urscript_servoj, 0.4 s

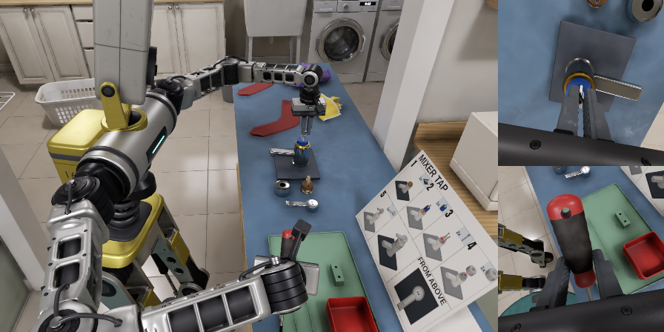R joints 101 66 -98 96 -45 70 -67, 448 -211 273, 0 71 -71, 100 0 1, 29. L joints 73 70 -68 82 84 -95 -67, 454 459 172, 0 -1 -100, -98 -21 0, 8. Torso joints 451. Base. Camera 456 -671 882, -14 77 -62, 98 18 0
servoj([1.7674, 1.1463, -1.7065, 1.6774, -0.7846, 1.2297, -1.1614]) # right
rq_move(187) # right
servoj([1.2777, 1.2133, -1.1877, 1.4266, 1.4599, -1.6608, -1.1655]) # left
rq_move(237) # left
set_torso([0.451])
set_base([0.000, 0.000, 0.0000])

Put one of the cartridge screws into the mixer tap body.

rq_move(210) # right
servoj([1.2690, 1.2128, -1.1899, 1.4250, 1.4582, -1.6496, -1.1664]) # left
rq_move(255) # left
